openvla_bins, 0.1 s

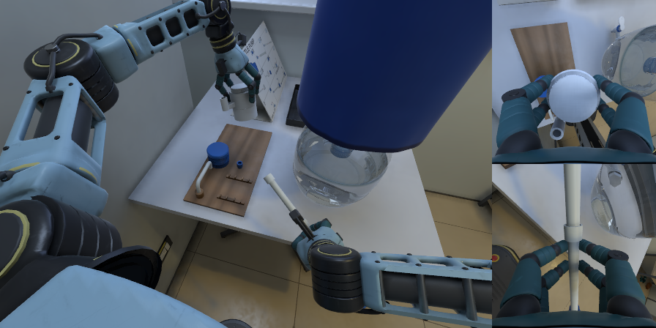R 159 173 523, 16 9 98, 79 -60 -8, 8, tips 18 -13 129, 19 11 130, -19 11 130, -19 -12 130. L -9 -199 636, 30 62 73, 85 17 -49, 51, tips 19 33 130, 19 -35 131, -19 -38 131, -19 37 131. Base. Head 35 48. Camera 1311, 0 -67 -74

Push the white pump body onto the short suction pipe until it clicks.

125 133 123 123 122 142 0 128 128 128 128 128 128 128 128 128 128 128 128 130 141 118 116 152 131 83 128 128 128 128 128 128 128 128 128 128 128 128 128 128 128 128 128
